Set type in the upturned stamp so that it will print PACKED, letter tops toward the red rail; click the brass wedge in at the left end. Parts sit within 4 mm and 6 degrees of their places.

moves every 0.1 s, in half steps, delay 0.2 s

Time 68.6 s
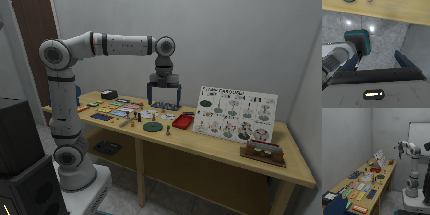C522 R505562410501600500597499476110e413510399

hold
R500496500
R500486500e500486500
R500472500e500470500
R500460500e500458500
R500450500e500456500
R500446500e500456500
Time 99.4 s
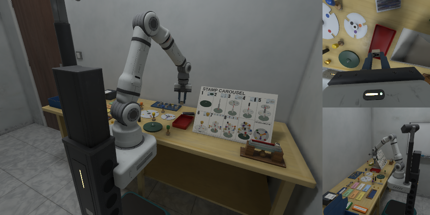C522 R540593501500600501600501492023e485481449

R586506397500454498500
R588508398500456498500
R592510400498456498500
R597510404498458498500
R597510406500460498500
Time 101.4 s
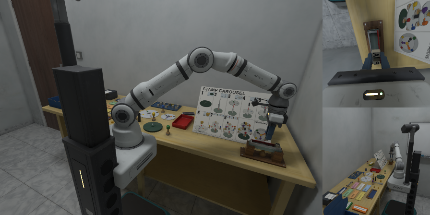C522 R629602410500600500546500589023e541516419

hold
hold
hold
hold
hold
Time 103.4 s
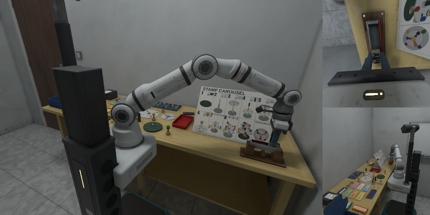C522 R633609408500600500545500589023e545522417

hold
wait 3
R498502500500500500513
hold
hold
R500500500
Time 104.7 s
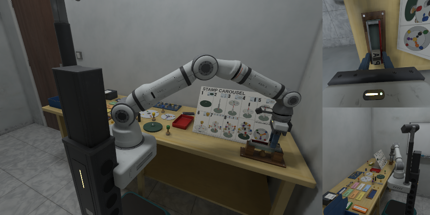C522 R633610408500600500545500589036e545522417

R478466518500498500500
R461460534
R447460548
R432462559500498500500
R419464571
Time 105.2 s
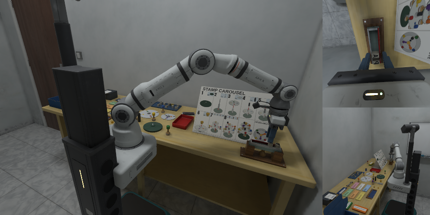C522 R628603412500600500544500590036e541515419

R409468578500498502500
R404472582500496502500
R400478585500494502500
R398480587
R400486587500496500500
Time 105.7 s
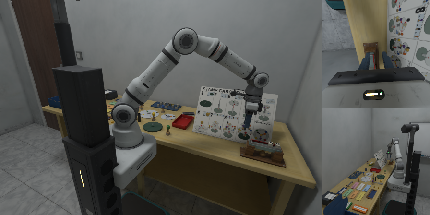C522 R607595430500600500542500591036e523497428

R403490588500494500500
R403494590500494502500
R405496592500494502500
R407498594500494502500
R410502598
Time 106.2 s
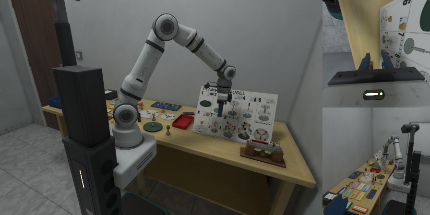C522 R581591453500600500538500593036e504485436

R412504602502496500500
R416508605502496500500
R421510607500496502500
R427514610
R433516615
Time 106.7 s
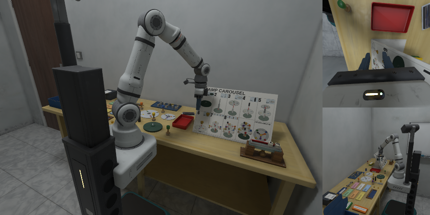C522 R557592479501600500534500594036e491481443

R438518619
R442520621
R446522622
R451524626
R455526627502502500500
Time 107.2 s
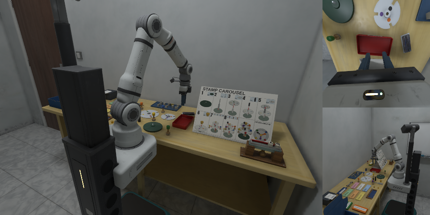C522 R540596509500600499533501595036e488483455

R457528627
R459528627
R461530627502502500500
R463530626
R464530622500502500500
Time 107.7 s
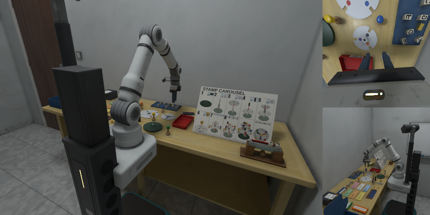C522 R527603541500600500533500594036e489492475

R466528616500502502500
R469528610
R472524599502502500500
R475522587
R477518573
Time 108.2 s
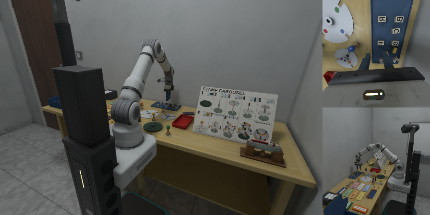C522 R518610572500600499535501594036e488509496

R484514556
R488510539
R492506523
R497502510
hold
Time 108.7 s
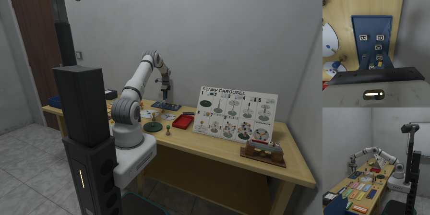C522 R513615589500600500536500593036e486523507

hold
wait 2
R502502500
R502504502
R502514502500498500500
R500522500
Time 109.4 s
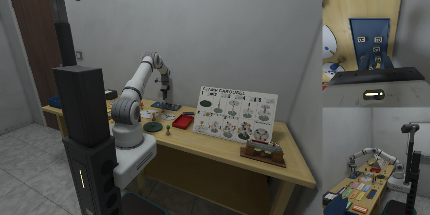C522 R513615591500600500536500593036e486524508

R500532500500498500500
R500538500
R500536500
R500528500
R500518498
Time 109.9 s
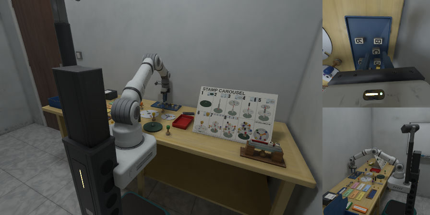C522 R513622591500600500534500594036e487527510

hold
R500502500
hold
hold
hold
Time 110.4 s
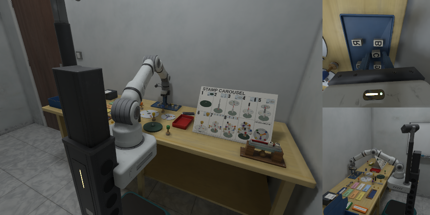C522 R513626591500600500534500594036e487529511

R500498500500500500464
hold
hold
hold
R500496498
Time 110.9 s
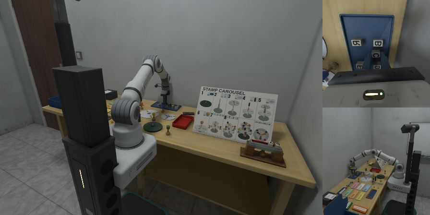C522 R513626591500600500534500594024e487529511

R500480496
R499460494
R502442482500506500500
R509432467500512500500
R517428448500520500500
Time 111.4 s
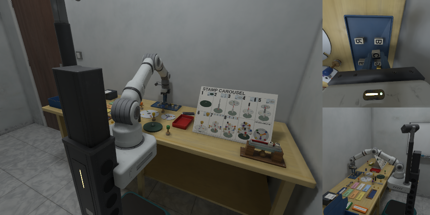C522 R513621590500600500535500594023e487526510

R521432431500526500500
R525438415498534500500
R530444402498538500500
R535452392498544500500
R538458383500550500500
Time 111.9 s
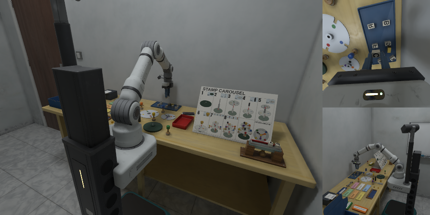C522 R518604573500600500555500583023e487509496

R542466379498554500500
R542474377498558500500
R544482377498562500500
R545486375498566500500
R547492374498568500500
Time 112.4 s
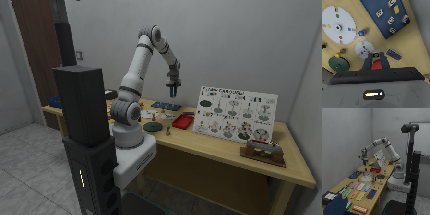C522 R528595542500600501588500548023e488491475

R550496376498570500500
R554500378498572498500
R558502379498574498500
R562504383498574500500
R567506385498574500500
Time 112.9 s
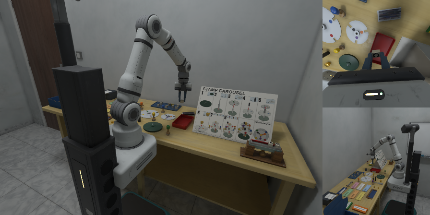C522 R541593509500600501599500486023e488483456

R573508386498572500500
R577508390498572500500
R581508393498570500500
R586510397498568498500
R590510398498566498500
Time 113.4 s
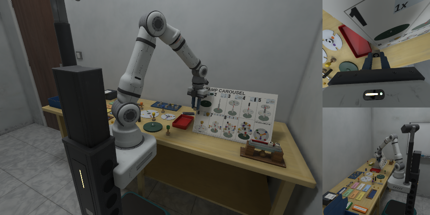C522 R559595480499600501569501428023e492482444

R592512402498566498500
R597512404498562500500
R597512404498558500500
R597512406498554498500
R597512408500552498500
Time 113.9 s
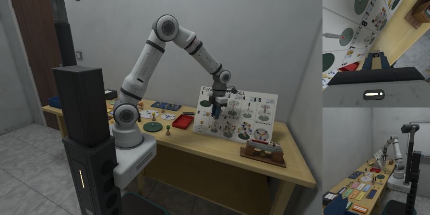C522 R582598453499600500518501402023e506486437

R599512407500546498500
R599512407498542500500
R593512412498536500500
R586510419500530498500
R577510430500524498500
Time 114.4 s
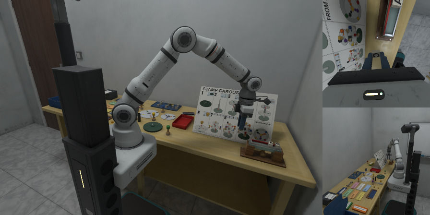C522 R606600429499600500474500403023e524497428

R564508441500520498500
R548506457498514500500
R533504468498510500500
R518502484
hold
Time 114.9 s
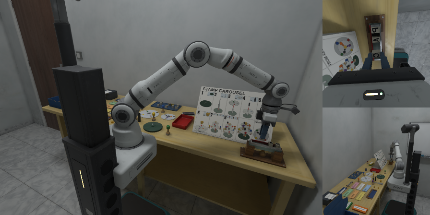C522 R623602413499600500457500410023e537510420

hold
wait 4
R500500500
R502502500
R504506498
R506510497502500498500
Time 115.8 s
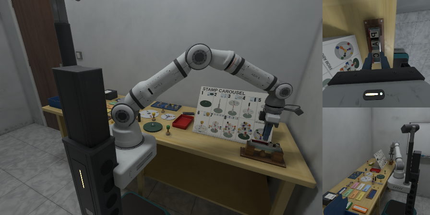C522 R625603412500600500455500410023e539512419

R504514498
R502516498500500500500
R502520500
R502520500
R500516500
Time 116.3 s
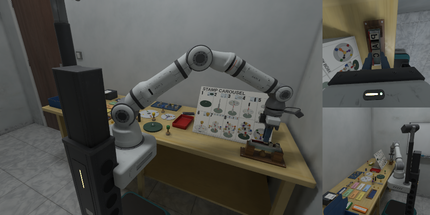C522 R626606411500600500455500410023e540514419

R500512500
R506508497
R510504495
R513502493
R513502493
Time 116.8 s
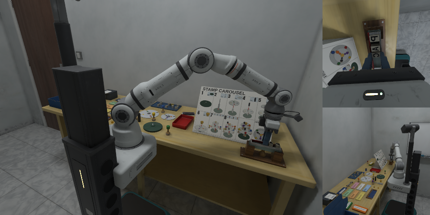C522 R626610411500600500455500410023e541516419

R510504495
R506504497
hold
hold
hold
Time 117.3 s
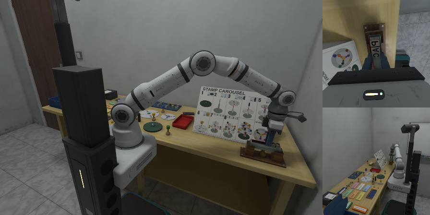C522 R629610410500600500456500410023e543518418

R500500500
hold
hold
hold
R500500500500500500510
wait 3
R500492500
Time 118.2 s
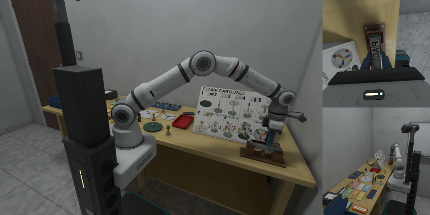C522 R629610410500600500455500410033e543518418

R498472502500498500500
R489452509
R474438523500494500500
R458436539500490500500
R441440554500488500500
